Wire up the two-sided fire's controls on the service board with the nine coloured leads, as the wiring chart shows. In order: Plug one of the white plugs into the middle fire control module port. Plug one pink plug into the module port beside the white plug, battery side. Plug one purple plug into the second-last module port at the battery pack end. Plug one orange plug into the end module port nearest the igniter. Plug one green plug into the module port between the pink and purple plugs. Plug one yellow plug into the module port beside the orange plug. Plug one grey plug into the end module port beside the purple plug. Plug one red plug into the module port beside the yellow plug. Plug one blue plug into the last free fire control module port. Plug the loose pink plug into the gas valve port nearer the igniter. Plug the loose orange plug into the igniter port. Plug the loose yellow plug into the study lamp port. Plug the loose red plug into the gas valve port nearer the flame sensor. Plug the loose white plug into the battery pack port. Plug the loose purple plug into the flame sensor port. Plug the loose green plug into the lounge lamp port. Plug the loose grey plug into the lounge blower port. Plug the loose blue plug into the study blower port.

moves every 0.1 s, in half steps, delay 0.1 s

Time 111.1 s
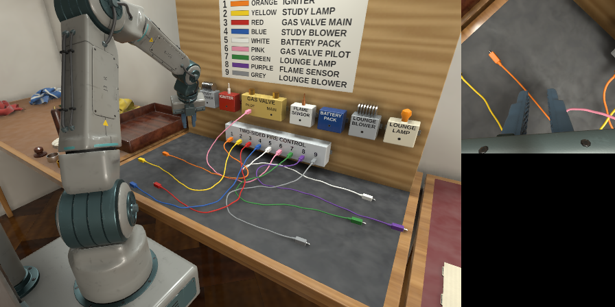C528 R455601492488591539595500530022e433504397

R430560542499458502500
R428562541499458502500
R430564536502458501500
R431566530502460501500e496544551
R437564521502462501500
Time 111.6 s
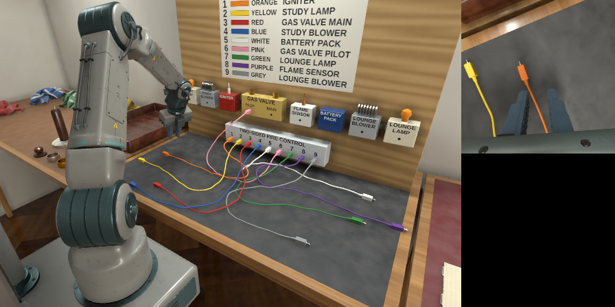C528 R436617502475591532578500563022e434514411

R444560516500466500500
R468538507500480500500
R488514503500492500500
hold
hold
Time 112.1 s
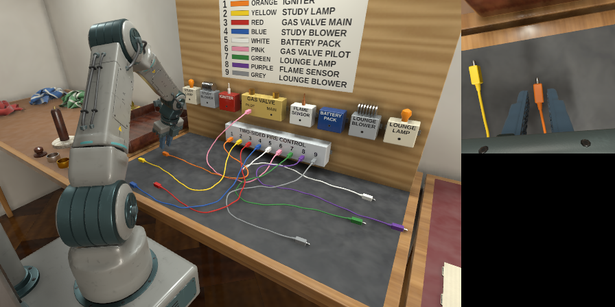C528 R427627505469591526564500577022e433522420

R501500498
R498512499500498500500
R496534503500492500500
R495546506500490500500
R498540504
R497526501
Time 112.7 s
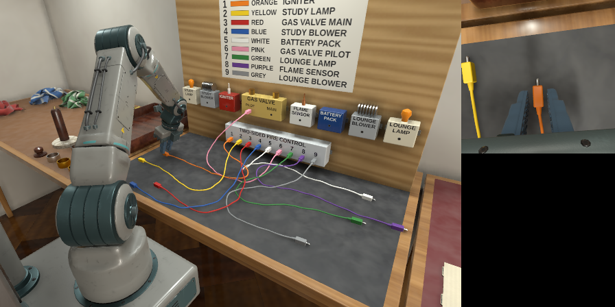C528 R426633506468592524561500580022e434525422

R501520498
R502514501
hold
hold
R500504500500500500478
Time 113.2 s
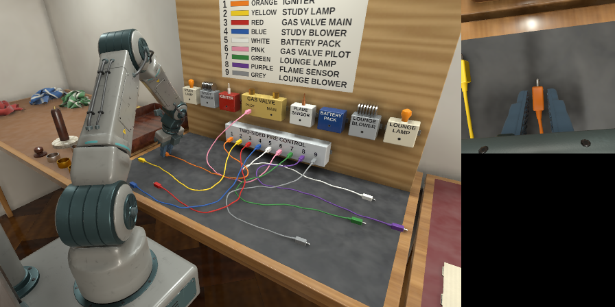C528 R426636506468591525560500580022e435527424

hold
hold
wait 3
R508480502500506500500
R514454502500516500500
R518434504500528500500
